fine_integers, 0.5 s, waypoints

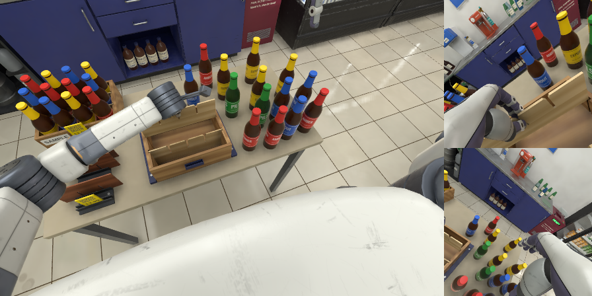R 488 -330 522, 0 0 -100, 100 0 0, 96, tips 15 -12 123, 21 106 124, 4 106 125, -13 107 122, -28 104 102. L 593 -36 186, 7 -2 -100, -100 -1 -7, 0, tips 15 -40 124, 23 -54 125, 6 -54 125, -10 -43 56, -22 -41 51. Base. Head -20 61. Camera 111 -23 745, 46 -17 -87, -35 -94 0
48844,-33030,52248,22219,22209,9,9600,1492,-1204,12306,2112,10564,12424,394,10632,12533,-1256,10667,12163,-2815,10435,10223,59323,-3628,18571,-22003,21885,-958,0,1510,-3977,12427,2306,-5393,12535,621,-5408,12510,-989,-4289,5563,-2169,-4139,5058,0,0,0,-3550,10565

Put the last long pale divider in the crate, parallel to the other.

48881,-33000,52238,22219,22211,3,9600,1492,-1200,12307,2112,10562,12425,393,10631,12533,-1256,10666,12164,-2815,10434,10224,59385,-3890,17641,-21837,21733,-575,0,1501,-4986,12097,2195,-4828,12327,575,-4833,12230,-999,-4309,5526,-2131,-4141,5064,-23,4,3,-3545,10558
